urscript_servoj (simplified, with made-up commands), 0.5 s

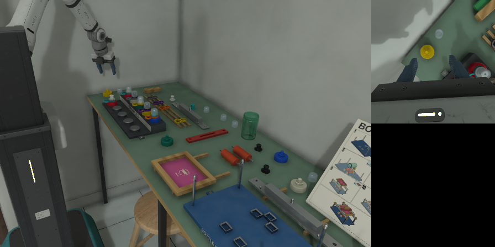R joints 53 31 110 8 20 -17, 418 -452 150, 24 -24 -94, -68 -74 1, 66. Torso joints 527. Base. Camera -1136 -23 631, 76 -46 -45, -50 -86 3
servoj([0.9195, 0.5381, 1.9153, 0.1428, 0.3481, -0.3025])
rq_move(101)
set_torso([0.527])
set_base([0.000, 0.000, 0.0000])

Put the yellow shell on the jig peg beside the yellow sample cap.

servoj([0.9099, 0.7877, 1.6865, 0.2159, 0.5451, -0.9153])
